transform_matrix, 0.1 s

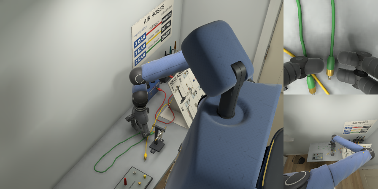R 515 -480 19, 0 -1 -100, 83 -56 1, 18, tips 0 -21 159, 15 19 160, -15 20 160. Base. Camera -10 582 1391, 32 -66 -68, -90 -43 -1
matrix: 0.560 0.829 0.003 0.515 0.829 -0.560 -0.008 -0.480 -0.005 0.007 -1.000 0.019; gripper: 0.018; thumb: 0.000 -0.021 0.159; index: 0.015 0.019 0.160; middle: -0.015 0.020 0.160
base: 0.000 0.000 0.000

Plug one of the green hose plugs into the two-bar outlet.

matrix: 0.560 0.829 0.003 0.514 0.829 -0.559 -0.009 -0.480 -0.006 0.008 -1.000 0.013; gripper: 0.019; index: 0.015 0.020 0.160
